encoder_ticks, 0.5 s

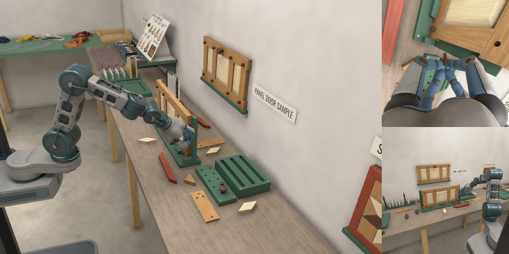R joints 16 6 14 111 -29 19 11, 719 -72 169, 63 25 -74, 77 -32 55, 8, tips 0 -18 156, 20 0 156, 0 9 152, -10 0 152. Torso joints 594. Base. Camera 390 -1197 888, 26 84 -49, 96 -28 2
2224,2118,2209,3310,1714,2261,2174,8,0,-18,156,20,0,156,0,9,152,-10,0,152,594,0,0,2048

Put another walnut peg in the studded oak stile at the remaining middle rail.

2109,2171,2070,3397,1711,2356,2819,0,0,-6,150,-1,1,145,0,0,146,0,0,146,594,0,0,2048
